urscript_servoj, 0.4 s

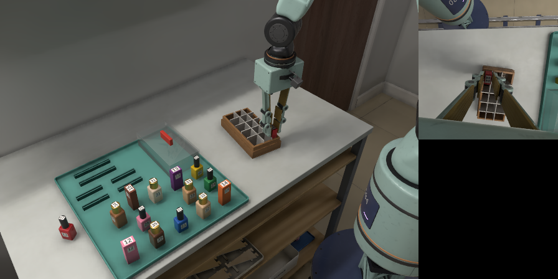R joints 17 19 142 0 19 -143, 460 -135 82, 0 0 -100, 81 58 0, 27. Torso joints 23. Base. Camera 528 831 827, 11 -76 -64, -99 -13 -2
servoj([0.3049, 0.3333, 2.4756, -0.0005, 0.3345, -2.4979])
rq_move(216)
set_torso([0.023])
set_base([0.000, 0.000, 0.0000])

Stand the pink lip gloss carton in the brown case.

servoj([0.3046, 0.2927, 2.4592, -0.0018, 0.3905, -2.4966])
set_base([0.000, 0.000, 0.0002])
